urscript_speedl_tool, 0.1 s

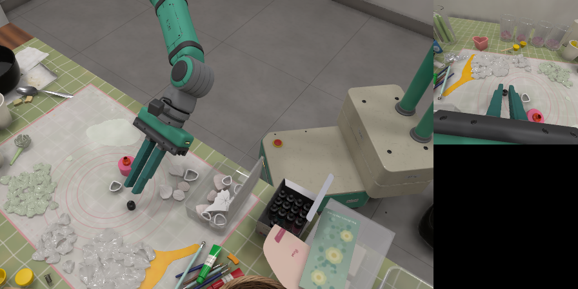R -182 721 443, -49 68 -55, -75 0 66, 15. Camera 794, 0 79 61, 100 0 0

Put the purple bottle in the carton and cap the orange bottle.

speedl(in_tool([0.000, 0.001, 0.000, 0.00, 0.00, 0.00]), a=5)
rq_move(225)
